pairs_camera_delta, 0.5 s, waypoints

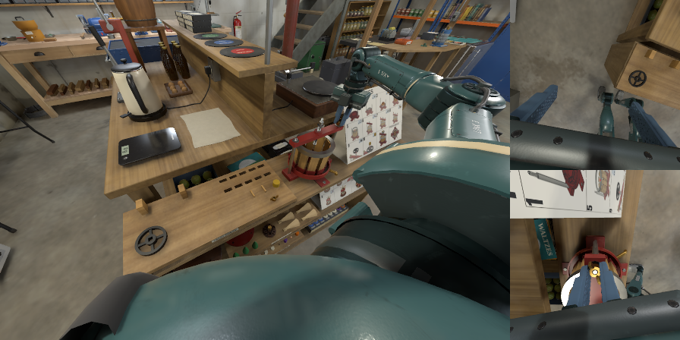R 332 -191 666, 0 69 72, 68 53 -50, 15. L -533 33 176, 0 69 72, 82 -42 40, 110. Base. Head -35 46. Camera 558, 0 -69 -72

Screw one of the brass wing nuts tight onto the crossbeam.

R: position x=+0 y=+0 z=+0 rotation rx=+0.0 ry=+47.2 rz=+49.4 grip=-15 | L: position x=+0 y=+0 z=+0 | base forward=+0 left=+0 turn_left=+0.0
